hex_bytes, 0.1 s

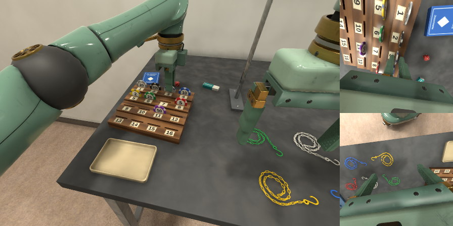R 170 178 146, 0 100 0, -100 0 10, 110. L 1 260 428, 0 100 0, 31 0 95, 14. Camera 325, 0 66 75, 100 0 0

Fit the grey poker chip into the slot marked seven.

8008008008008008000008567FD7AC800800800DF3
